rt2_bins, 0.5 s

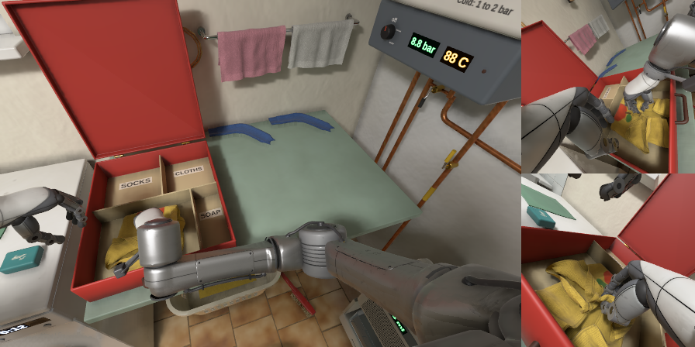R 516 204 46, 16 7 -98, 89 42 17, 1, tips 18 46 131, 24 64 134, 6 64 134, -11 62 131. L 481 336 193, 6 -5 -100, -79 61 -8, 28, tips 15 -28 134, 25 -73 135, 6 -72 135, -11 -73 131. Base. Head -12 46. Camera 133 -13 648, 68 -14 -72, -20 -98 0

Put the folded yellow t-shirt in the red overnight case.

0 126 126 140 131 121 131 255 128 130 127 128 126 128 128 126 128 128 126 128 128 128 128 128 128 128 186 128 128 128 128 128 128 128 128 128 128 128 128 128 128 128 128 128
